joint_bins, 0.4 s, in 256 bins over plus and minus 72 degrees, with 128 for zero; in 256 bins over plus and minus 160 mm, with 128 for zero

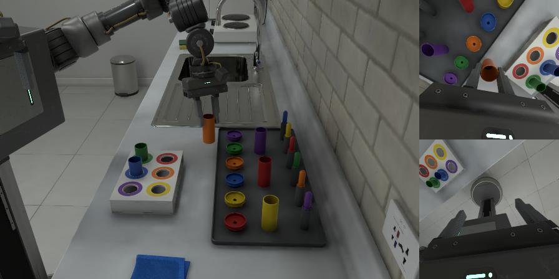R joints 146 22 -84 126 -74 57 -154, 296 -113 342, 0 0 -100, 0 -100 0, 110. L joints 121 45 -113 109 -70 15 110, 531 291 144, 15 -14 -98, -71 -71 -1, 34. Torso joints 717. Base. Camera 909 -556 606, -35 80 -49, 92 40 -2

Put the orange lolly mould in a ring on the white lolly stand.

128 128 128 128 128 128 129 255 131 111 139 146 131 128 166 72 129 128 128 128
